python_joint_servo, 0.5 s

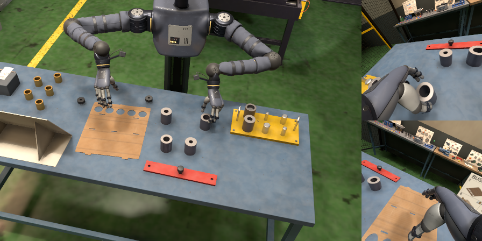R joints 86 77 -75 118 73 -65 59, 522 -307 195, 5 29 -96, 98 -18 0, 96, tips 15 -12 123, 21 106 124, 4 106 125, -13 107 122, -28 104 102. L joints 75 49 -86 126 38 -85 111, 511 143 84, 14 -27 -95, -90 -44 0, 66, tips 15 -6 124, 24 -87 126, 6 -87 126, -10 -40 66, -21 -39 59. Torso joints 685. Base. Camera 1790 -55 1371, -69 4 -72, 0 100 5
right.servo_j([1.495, 1.349, -1.313, 2.055, 1.281, -1.133, 1.038])
right.gripper.move(0.096)
right.move_thumb(0.015, -0.012, 0.123)
right.move_index(0.021, 0.106, 0.124)
right.move_middle(0.004, 0.106, 0.125)
right.move_ring(-0.013, 0.107, 0.122)
right.move_little(-0.028, 0.104, 0.102)
left.servo_j([1.315, 0.849, -1.496, 2.199, 0.662, -1.477, 1.934])
left.gripper.move(0.066)
left.move_thumb(0.015, -0.006, 0.124)
left.move_index(0.024, -0.087, 0.126)
left.move_middle(0.006, -0.087, 0.126)
left.move_ring(-0.010, -0.040, 0.066)
left.move_little(-0.021, -0.039, 0.059)
torso.move(0.685)
base.move(0.000, 0.000, 0.000)

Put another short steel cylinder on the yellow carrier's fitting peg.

left.servo_j([1.246, 0.840, -1.526, 2.169, 0.575, -1.433, 1.953])
left.gripper.move(0.035)
left.move_thumb(0.015, -0.017, 0.125)
left.move_index(0.024, -0.075, 0.126)
left.move_middle(0.006, -0.075, 0.125)
left.move_little(-0.022, -0.039, 0.060)
